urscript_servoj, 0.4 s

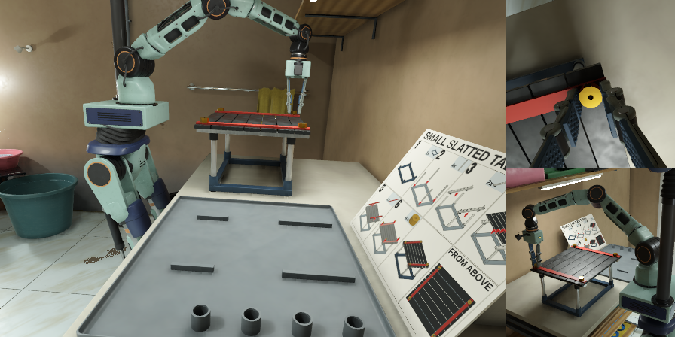R joints 13 51 46 68 -36 74 -57, 629 118 251, 0 0 -100, 100 -4 0, 26. Torso joints 418. Base. Camera 506 -1170 362, -2 96 -28, 100 4 5
servoj([0.2262, 0.8960, 0.8022, 1.1901, -0.6226, 1.2953, -0.9947])
rq_move(207)
set_torso([0.418])
set_base([0.000, 0.000, 0.0000])

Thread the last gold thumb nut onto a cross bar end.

servoj([0.1489, 0.8466, 0.6345, 1.1921, -0.4874, 1.2497, -0.1949])
rq_move(225)
